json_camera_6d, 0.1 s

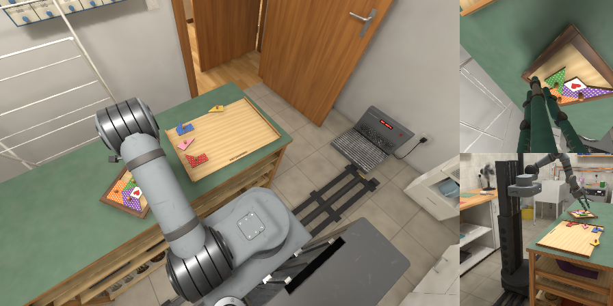R -389 49 855, -47 24 85, 74 64 23, 29. Base. Camera 840, 0 -54 -84
{"arm": {"position": [-0.389, 0.049, 0.855], "rotation": [0.485, -0.733, 0.476, 0.737, 0.636, 0.228], "gripper": 0.029}, "base": [0.000, 0.000, 0.000]}

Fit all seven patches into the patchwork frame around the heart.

{"arm": {"position": [-0.342, 0.008, 0.880], "rotation": [0.602, -0.673, 0.429, 0.673, 0.717, 0.180], "gripper": 0.029}, "base": [0.000, 0.000, 0.000]}
